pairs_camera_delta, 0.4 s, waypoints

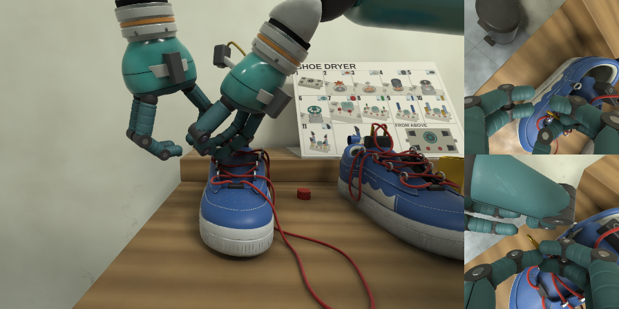R -32 -2 303, -52 71 47, 58 -11 81, 0, tips 0 -7 129, 12 5 131, -12 3 130. L -74 -9 309, 11 84 53, 72 -44 54, 16, tips 0 17 129, 12 -16 131, -12 -16 131. Base. Head 0 10. Camera 159, 0 -98 -17

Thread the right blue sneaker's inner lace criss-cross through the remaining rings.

R: position x=+90 y=-10 z=-2 rotation rx=-8.3 ry=+5.9 rz=-0.8 thumb thumb_x=+0 thumb_y=+3 thumb_z=-2 index index_x=+0 index_y=-3 index_z=-1 middle middle_x=+0 middle_y=-1 middle_z=+0 | L: position x=+40 y=-13 z=+18 rotation rx=+4.1 ry=+4.3 rz=+0.8 grip=+2 thumb thumb_x=+0 thumb_y=+1 thumb_z=+0 index index_x=+0 index_y=-1 index_z=+0 middle middle_x=+0 middle_y=-1 middle_z=+0 | base forward=+0 left=+0 turn_left=+0.0 | head pan=+0.1 tilt=+0.0
